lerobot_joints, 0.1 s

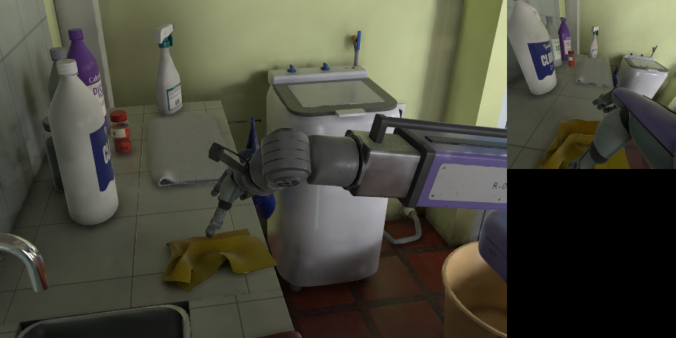R joints -4 102 66 -44 -83 114, 680 -99 110, 52 -10 -85, -19 -98 0, 93, tips 15 -12 121, 21 105 118, 4 107 122, -12 108 119, -28 104 97. Torso joints 513. Camera 730 636 585, -14 -87 -47, -99 17 -1
{"j1.pos": -3.5, "j2.pos": 101.6, "j3.pos": 65.9, "j4.pos": -44.0, "j5.pos": -83.2, "j6.pos": 113.8, "grip.pos": 100, "thumb_x.pos": 15.2, "thumb_y.pos": -12.3, "thumb_z.pos": 121.0, "index_x.pos": 21.1, "index_y.pos": 105.4, "index_z.pos": 118.3, "middle_x.pos": 3.9, "middle_y.pos": 106.6, "middle_z.pos": 121.6, "ring_x.pos": -12.5, "ring_y.pos": 107.7, "ring_z.pos": 118.6, "little_x.pos": -28.5, "little_y.pos": 103.8, "little_z.pos": 97.0, "t1.pos": 513.1}

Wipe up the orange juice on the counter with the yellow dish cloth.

{"j1.pos": -4.2, "j2.pos": 106.4, "j3.pos": 59.4, "j4.pos": -44.0, "j5.pos": -87.1, "j6.pos": 110.8, "grip.pos": 100, "thumb_x.pos": 14.7, "thumb_y.pos": -12.3, "thumb_z.pos": 121.0, "index_x.pos": 20.6, "index_y.pos": 105.1, "index_z.pos": 118.5, "middle_x.pos": 3.9, "middle_y.pos": 106.8, "middle_z.pos": 121.6, "ring_x.pos": -12.5, "ring_y.pos": 107.6, "ring_z.pos": 118.7, "little_x.pos": -28.5, "little_y.pos": 104.0, "little_z.pos": 96.8, "t1.pos": 513.1}
